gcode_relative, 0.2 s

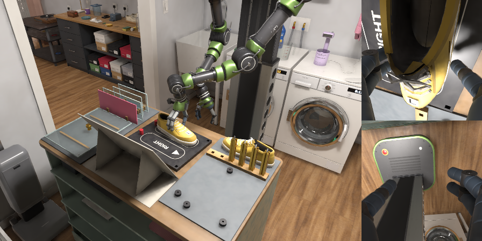R 189 -143 828, 0 0 -100, 0 -100 0, 73, tips 0 -46 146, 12 44 147, -12 44 147. L 473 -145 935, 32 2 -95, -95 8 -32, 83, tips 0 51 145, 12 -49 147, -12 -50 146. Base. Camera 1414 562 1748, -67 -49 -55, -59 81 0

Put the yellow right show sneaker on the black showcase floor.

T1 G91 G1 X0.0 Y0.0 Z0.0 A0.0 B0.0 C0.0 S95.7
T1 M100 (thumb) 0.0 -1.9 0.1
T1 M100 (index) 0.0 2.7 0.1
T1 M100 (middle) 0.0 2.7 0.1
T2 G91 G1 X0.8 Y-0.6 Z32.8 A0.1 B0.1 C-0.5 S83.5
